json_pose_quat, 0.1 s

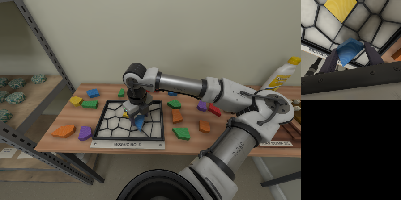R 548 121 69, 0 0 -100, 79 -61 0, 63. Base. Camera 250 15 502, 69 13 -71, 19 -98 0
{"arm": {"position": [0.548, 0.121, 0.069], "rotation": [0.002, -0.898, -0.440, 0.001], "gripper": 0.063}, "base": [0.000, 0.000, 0.000]}

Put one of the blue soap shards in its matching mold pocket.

{"arm": {"position": [0.549, 0.089, 0.061], "rotation": [0.002, -0.890, -0.456, 0.001], "gripper": 0.060}}
